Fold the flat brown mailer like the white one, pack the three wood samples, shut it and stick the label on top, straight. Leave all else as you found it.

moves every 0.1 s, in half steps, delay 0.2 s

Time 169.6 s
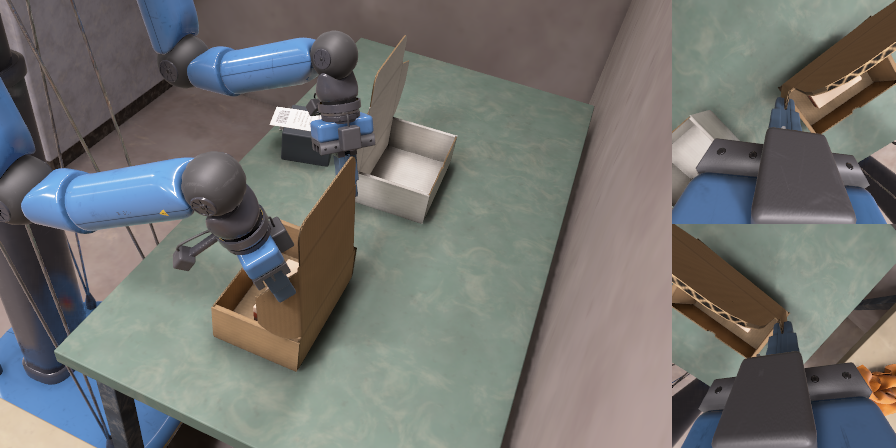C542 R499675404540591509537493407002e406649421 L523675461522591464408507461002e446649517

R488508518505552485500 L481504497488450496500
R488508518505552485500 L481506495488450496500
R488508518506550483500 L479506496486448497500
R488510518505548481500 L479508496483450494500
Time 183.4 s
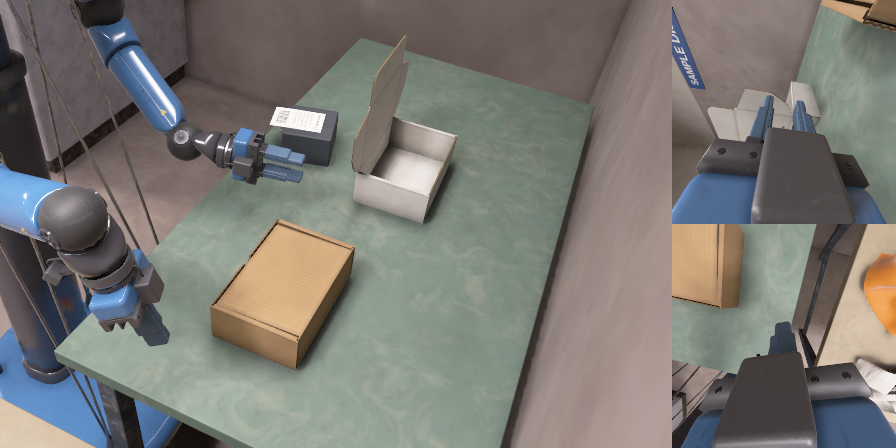C542 R457686388534594499498500400000e376651435 L503690496598504480496600500030e398644555

B477522504
B473526506
B469530507
B467532507
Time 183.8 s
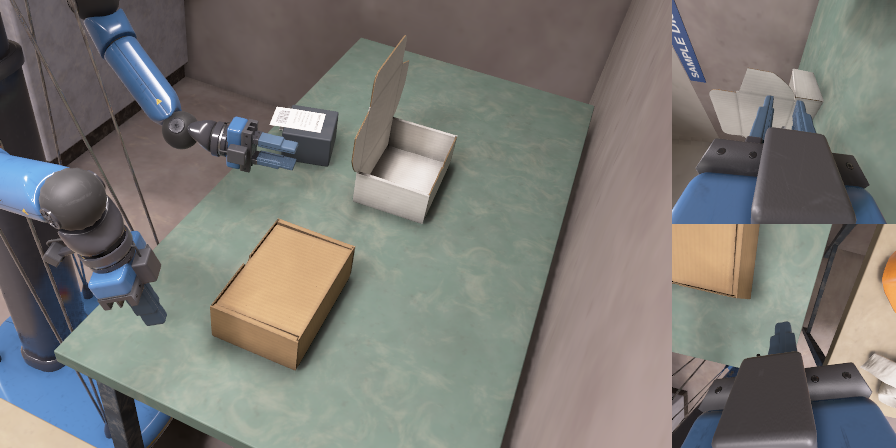C542 R453686399534594500499500400000e372651444 L498690508598504481496600500030e393644564

B466533507
B465534508
B465533508
B467532507
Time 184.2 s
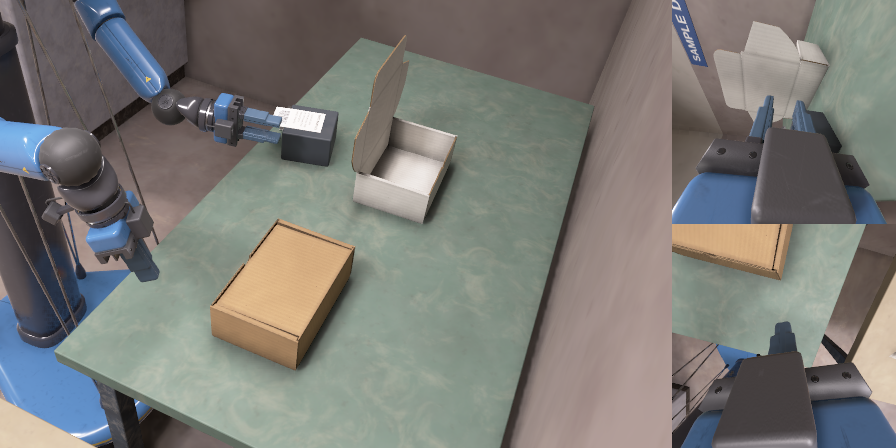C542 R447686420534594501501500400000e365651462 L489690530598504483496600500030e383644582

B470529506
B473526506
B477521505
B483517504
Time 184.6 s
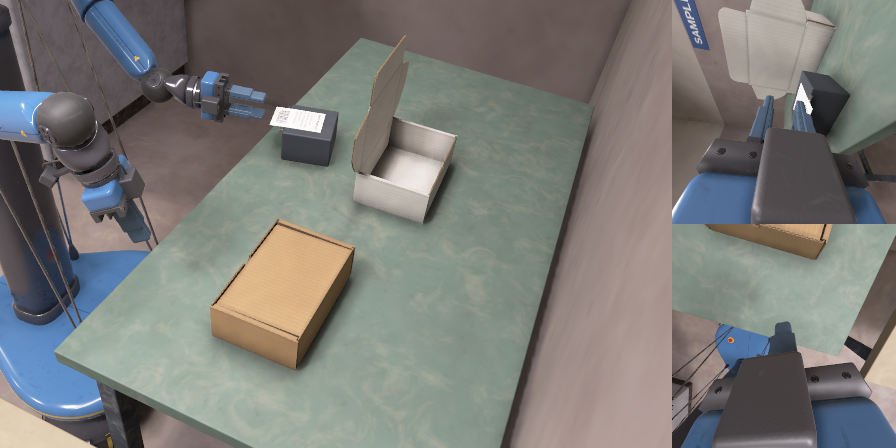C542 R440686440534594501504500400000e357651480 L480690550599504485496600500030e372644601

B489511503
B494506501
hold
hold
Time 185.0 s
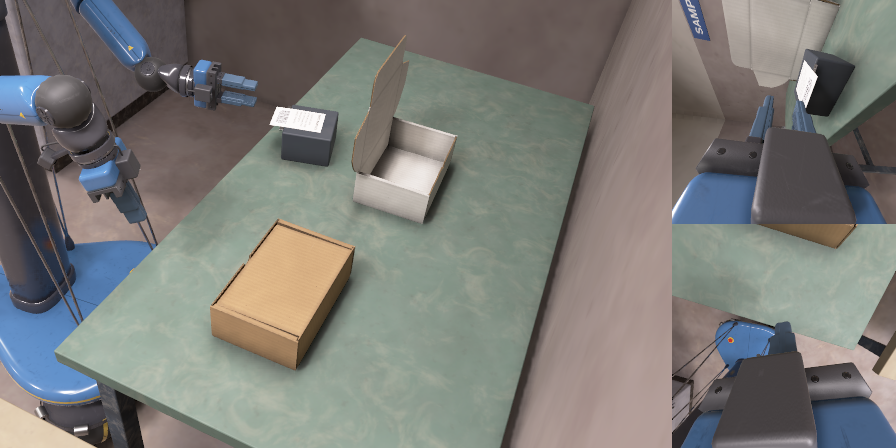C542 R436686449534594501505500400000e352651490 L475690560599504486496600500030e366644611

hold
hold
hold
L499502503
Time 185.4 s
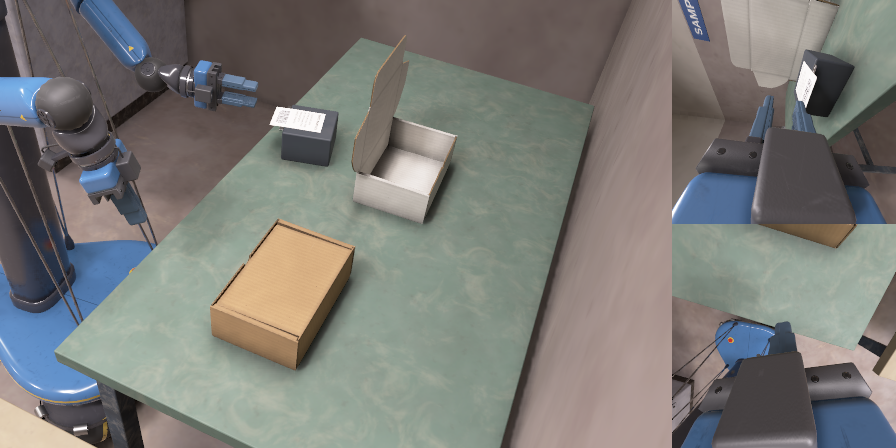C542 R436686448534594502505500400000e352651490 L475690559599504486496600500030e366644611

L503522501
L506542498
L508550498
L508548498
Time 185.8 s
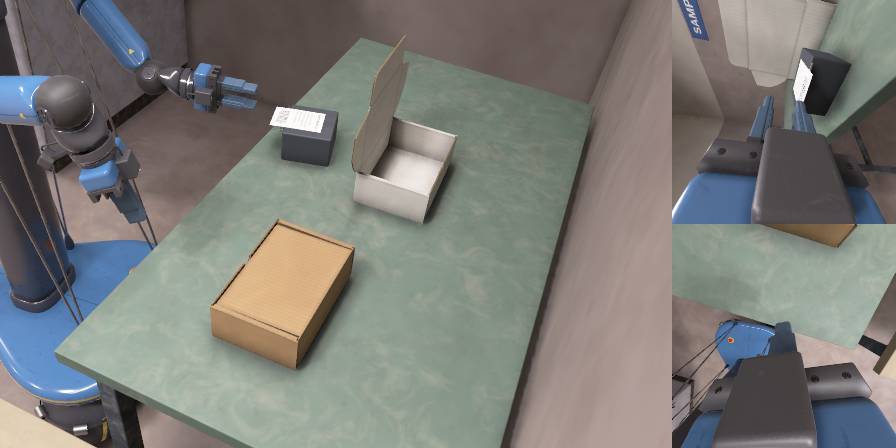C542 R436686449534594501505500400000e352651491 L475693560599504486496600500030e367644610

L504530499
hold
L501500502500500500500
hold
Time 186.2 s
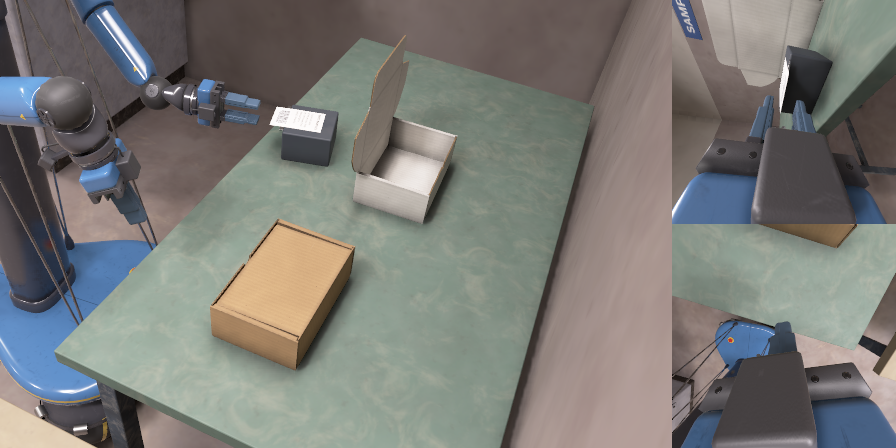C542 R436686449534594502505500400000e352651491 L477702560599504486496600500030e371647606

L500500500
hold
hold
hold
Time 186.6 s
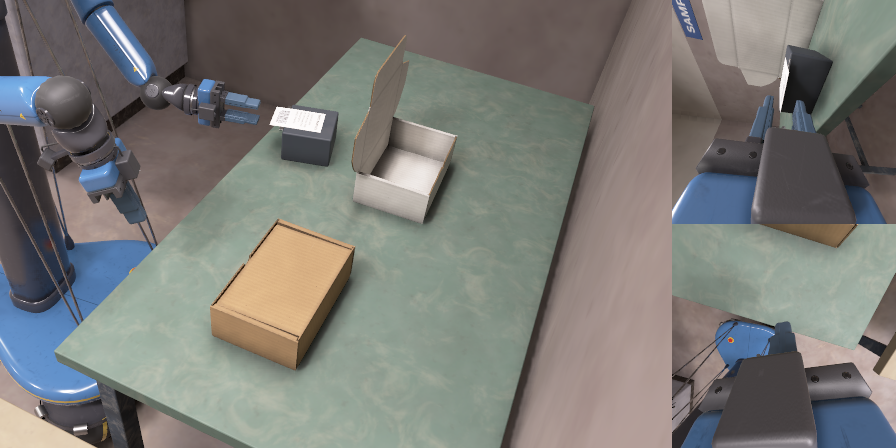C542 R436686449534594502505500400000e352651491 L477701560599504486496600500030e371647605

L499500498
hold
hold
hold
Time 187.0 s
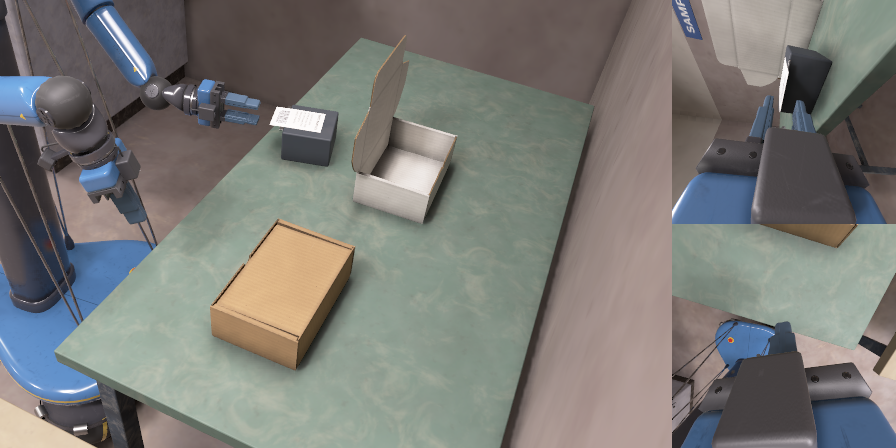C542 R436686449534594502505500400000e352651491 L477702559599504486496600500030e371647606

L508500499
L520500498
L535500497
L544500494
L542498495
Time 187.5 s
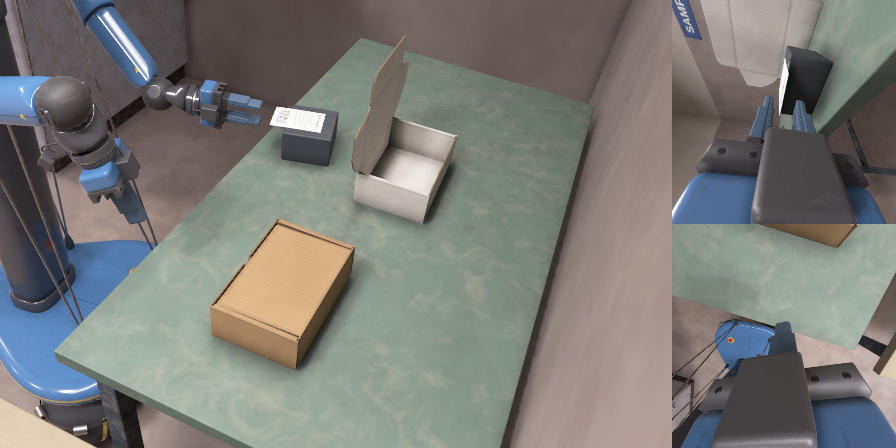C542 R436686449534594502505500400000e352651491 L479702559599504486496600500030e372648604

L534498495
L516500499
L504500501
hold
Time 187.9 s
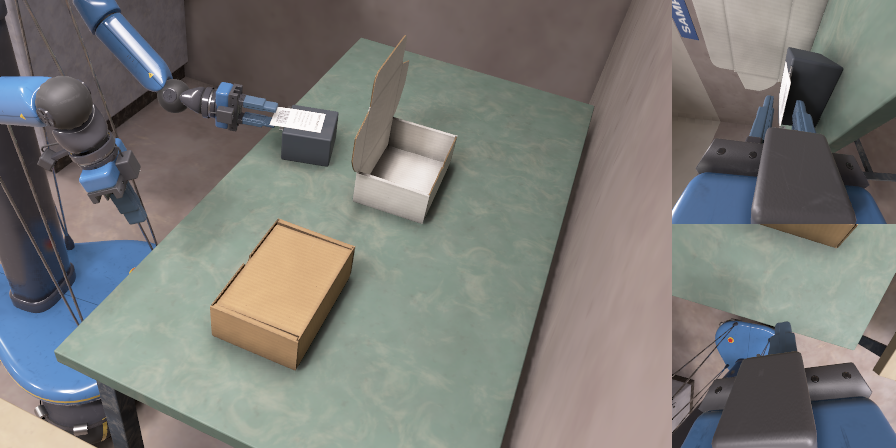C542 R436686449534594502505500400000e352651491 L487702558599504486496600500030e376649598

L500498500500500500470
hold
L500500500
hold
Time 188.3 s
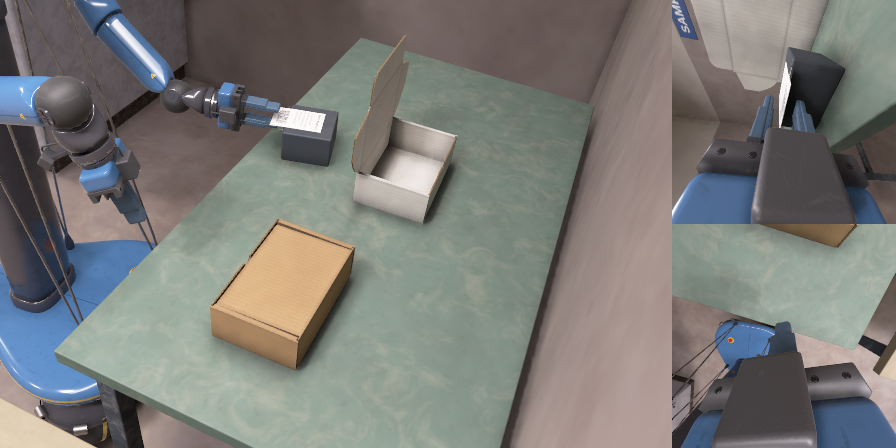C542 R436686449534594502505500400000e352651491 L488702558599504486496600500030e376650598

hold
hold
hold
hold
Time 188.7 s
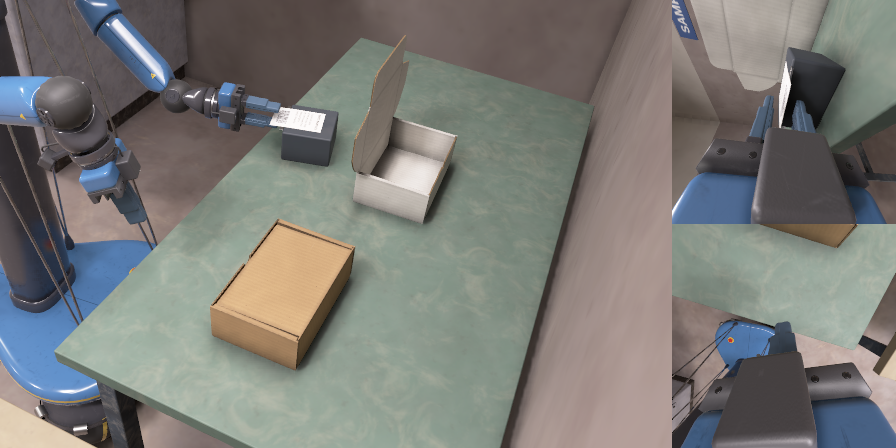C542 R436686449534594502505500400000e352651491 L488702558599504486496600500026e376650598

L500498500
L500488500
L498472501
L496460499
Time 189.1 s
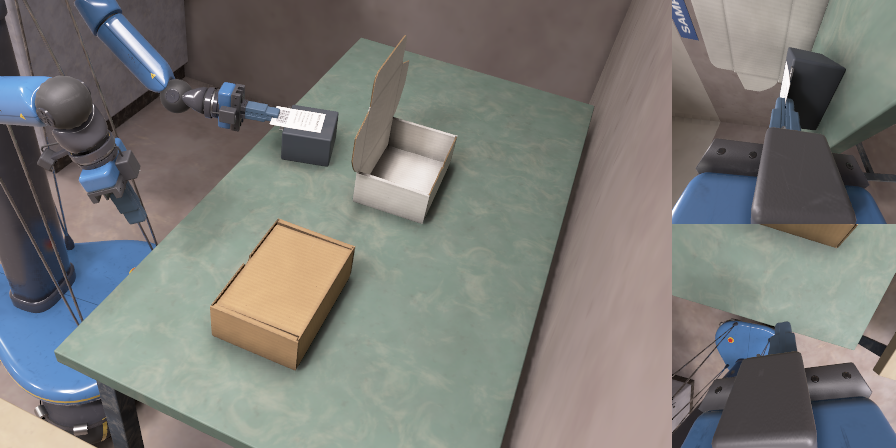C542 R436686449534594502505500400000e352651491 L488701558599504486496600500000e376650598

L494452500
L494450502
L494452502
L496464499
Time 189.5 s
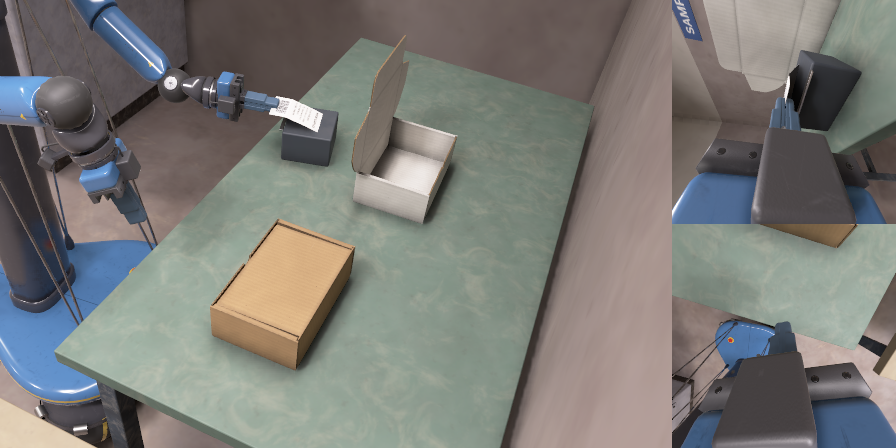C542 R436686449534594502505500400000e352651491 L487694558599504486496600500000e371648601

L498478501
L500490500
hold
L500498500499500498500
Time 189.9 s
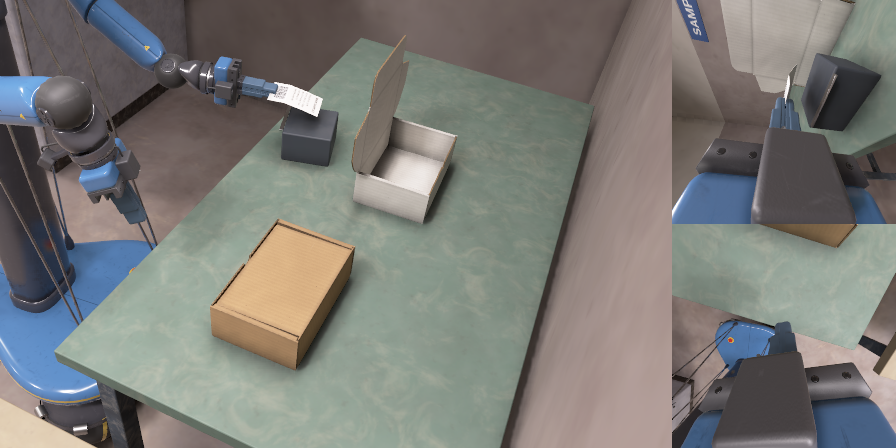C542 R436686449534594502505500400000e352651491 L486686558599504486496600500000e367646603

hold
L500500500
R503500501 L499500498
R514498506500494500500 L500500485500502500500
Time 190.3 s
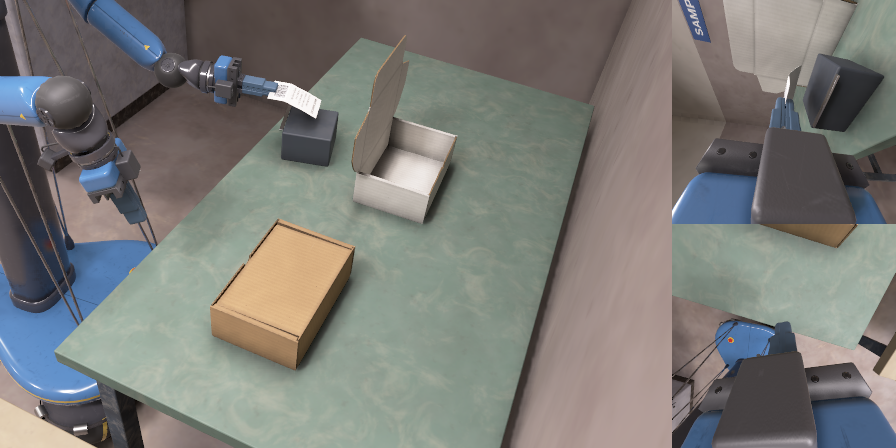C542 R436686449534594502505500400000e352651491 L486685558599503486497600500000e368646603

R529496512499486503500 L500498468500504500500
R555494522497474505500 L502498441501506502500
R579490529496464506500 L502498413501508502500
R593488535496458506500 L501498399501510502500
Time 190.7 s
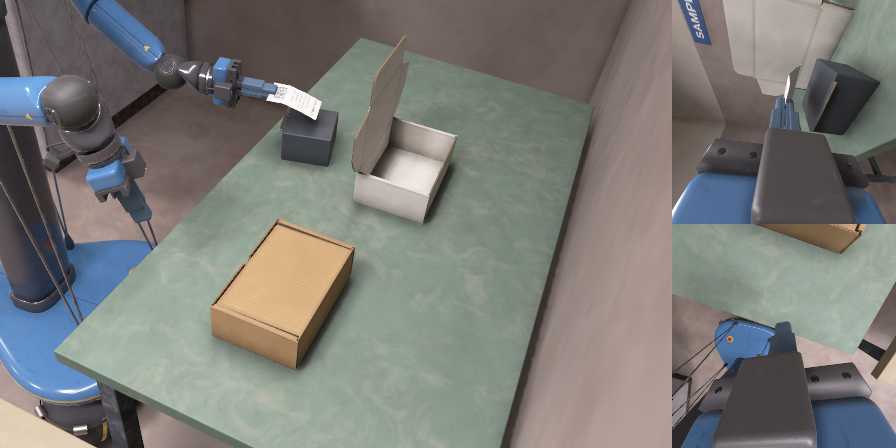C542 R439686450533594503510500400000e354652489 L486685555599503485497600500000e369647604

R596490538496456508500 L500498395501512502500
R596488536496454508500 L500498395501512502500
R596486536494454508500 L499496393501510502500
R594488537494454506500 L499496393501510502500
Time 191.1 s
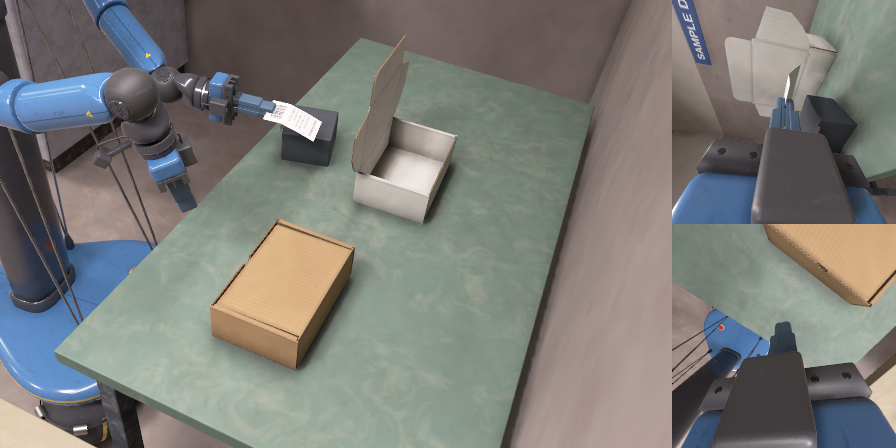C542 R459684458526596509539497408000e372652480 L486685534597504478496600501000e381650602

R594488537496454506500 L499496393501512502500
R596488536496456508500 L500498395501512502500
R596486536496456508500 L500498395501512502500
R591488534496458506500 L499496399501510502500
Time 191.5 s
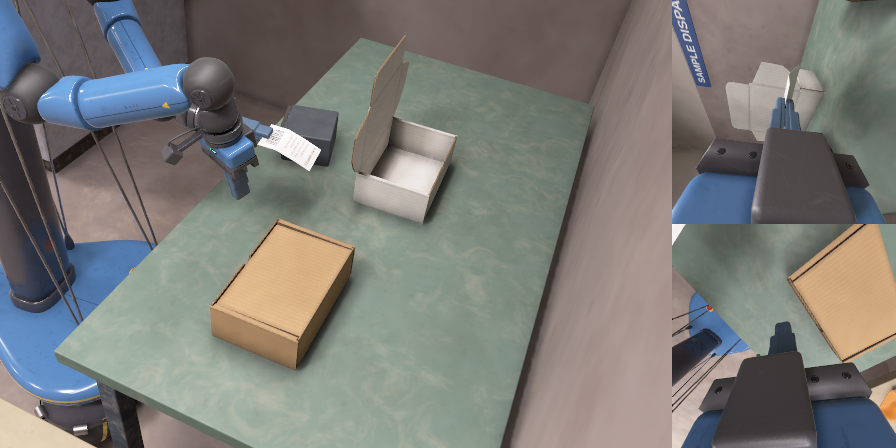C542 R480681466517598512569497428000e395646476 L486684511595506470495600501000e392652592

R581490531495462504500 L500496408501510502500
R560490525497470503500 L499498431500508500500
R538492515499482503500 L497498459500506500500
R517496507500492500500 L498498482
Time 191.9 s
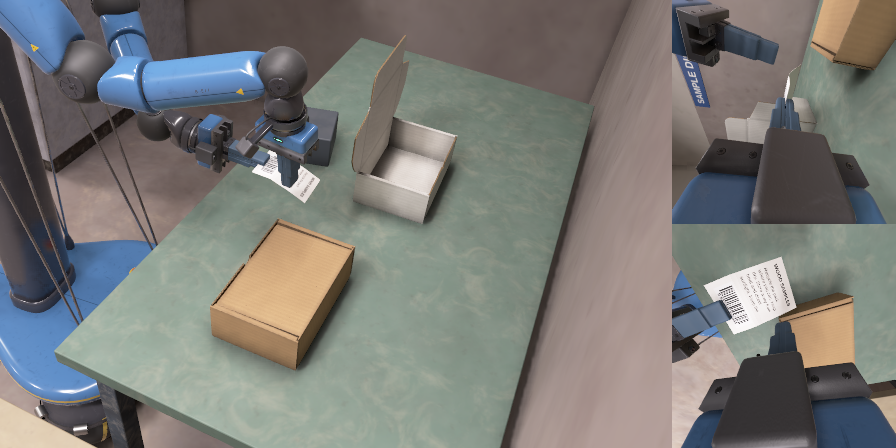C542 R500679473507599513588499453000e417633477 L487684488593507463494600502000e399652577

hold
R497500499
hold
hold
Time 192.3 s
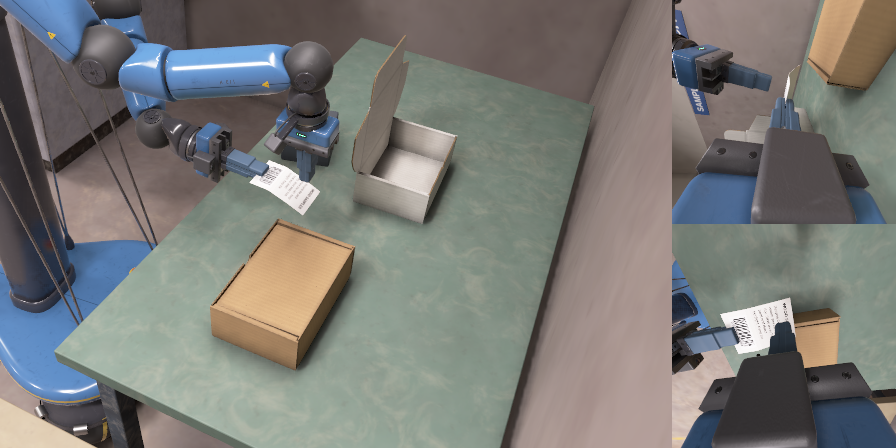C542 R505678475505599513592500461000e423628477 L486683483592507461494600502000e401651573

L500500500
R499500498
hold
hold
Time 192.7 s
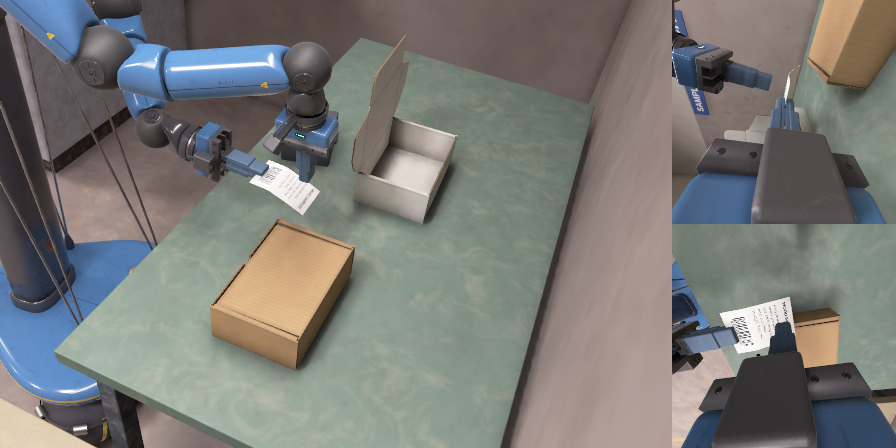C542 R505678475505599513592500461000e423628477 L486683483592507461494600503000e401651573

hold
B502496500
B506486500
B512473500
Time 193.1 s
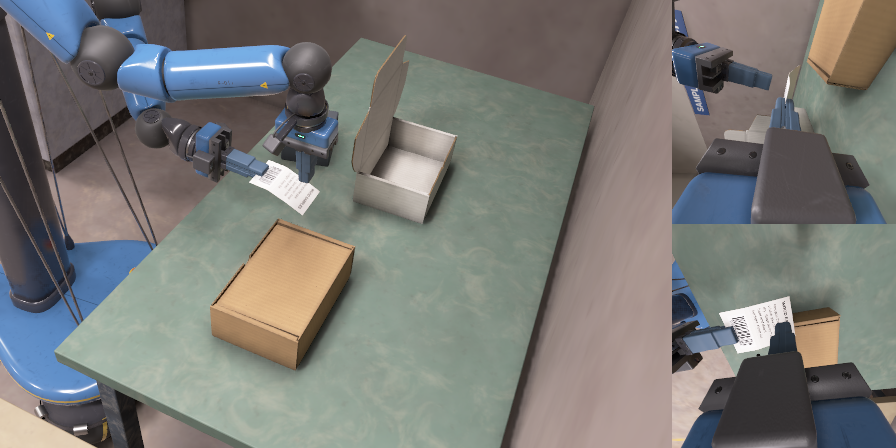C542 R505678475506599513592500461000e423628477 L486683483592507461494600502000e401651573

B517461500
R501504485 B521452499
B523447499
B523448500
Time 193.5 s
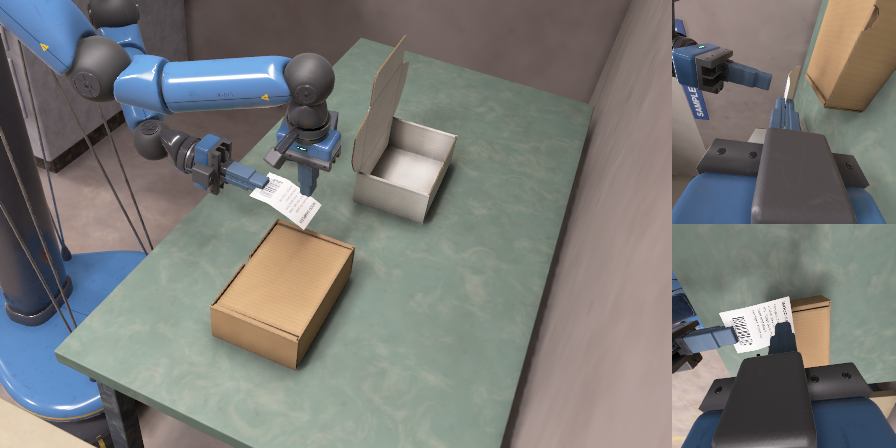C542 R506678462506599512592500461000e424628466 L488683470592506461494600502000e402651562

B520454500
B516463500
B510475500
B505489500
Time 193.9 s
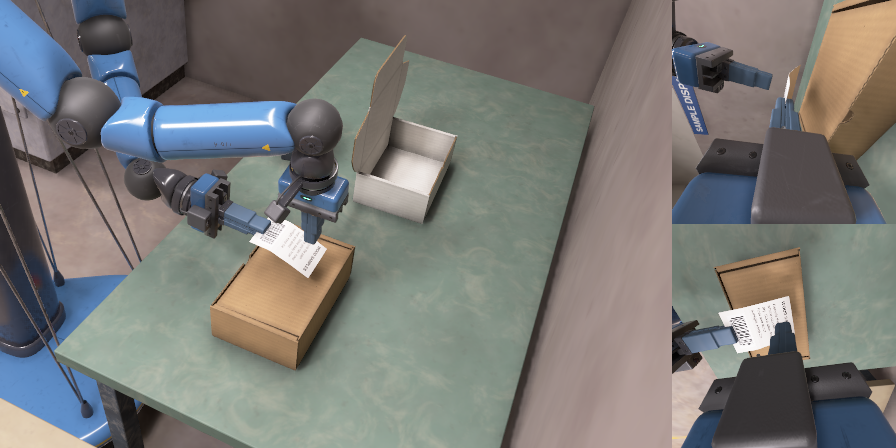C542 R509679435505599514592500461000e426628441 L490684443592507461494600503000e405651537

hold
hold
hold
hold
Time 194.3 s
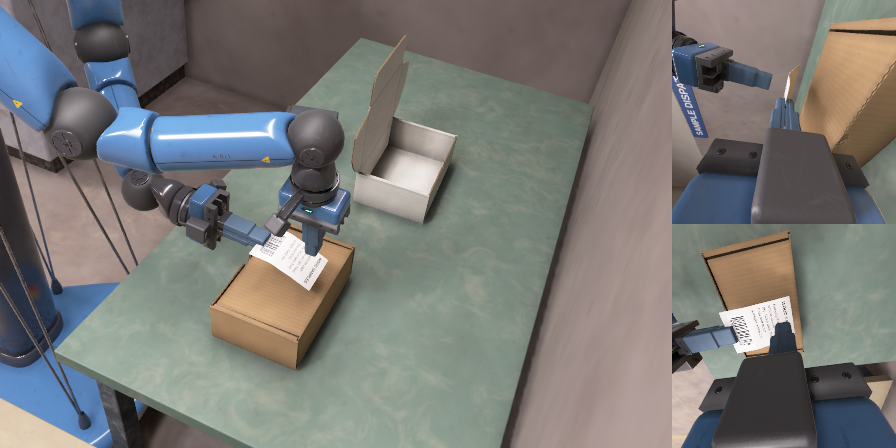C542 R509678431506599513592500461000e427628433 L491684439592507461494600503000e405651530

hold
L497518490 B500500500
R499502498 L493536492
R499508503 L495542497
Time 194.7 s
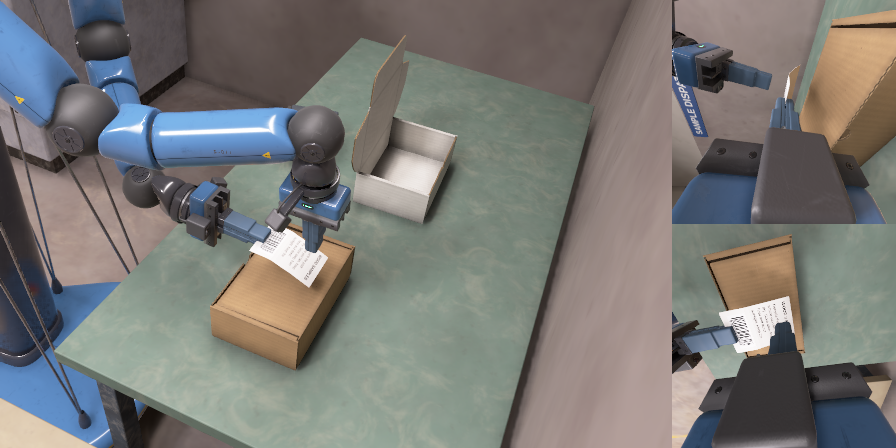C542 R509678431506599513592500461000e427628434 L491684439592507461494600502000e405651530

R499518504 L499538503
R498536501 L497532503
R496552495 L496526499
R496560493 L494522500
